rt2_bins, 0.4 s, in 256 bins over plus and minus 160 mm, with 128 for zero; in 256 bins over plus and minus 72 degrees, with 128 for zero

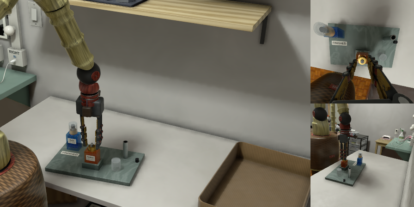R 441 -56 125, 0 0 -100, 48 -88 0, 37. Camera -577 -1074 990, 73 52 -44, 59 -80 3

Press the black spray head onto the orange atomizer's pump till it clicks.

0 145 113 154 128 128 183 211
